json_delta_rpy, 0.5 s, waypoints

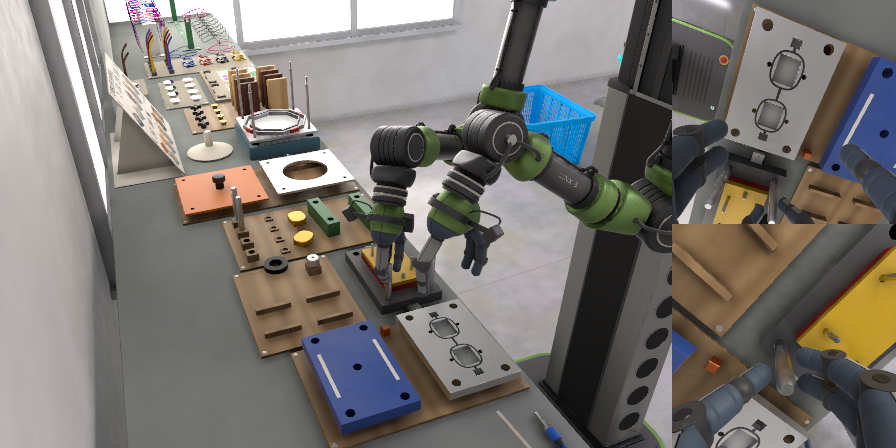R 505 15 87, -6 -7 -100, -63 -77 10, 19, tips 0 -19 146, 12 18 147, -12 18 147. L 467 165 166, 0 0 -100, 97 26 0, 87, tips 0 53 145, 12 -51 147, -12 -51 147. Base. Camera 884 830 737, -28 -81 -52, -94 34 -3

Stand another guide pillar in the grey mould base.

{"right": {"position": {"x": 18.3, "y": -30.0, "z": 44.1}, "thumb": {"thumb_x": 0.0, "thumb_y": -0.3, "thumb_z": 0.0}, "index": {"index_x": 0.0, "index_y": -0.4, "index_z": 0.0}, "middle": {"middle_x": 0.0, "middle_y": -0.8, "middle_z": -0.3}}, "left": {"position": {"x": -0.1, "y": 0.0, "z": 0.1}, "grip": 0.70, "thumb": {"thumb_x": 0.0, "thumb_y": 0.1, "thumb_z": 0.0}, "index": {"index_x": 0.0, "index_y": 0.2, "index_z": 0.0}, "middle": {"middle_x": 0.0, "middle_y": -0.7, "middle_z": -0.1}}, "base": {"forward": -0.2, "left": -0.1, "turn_left": 0.0}}
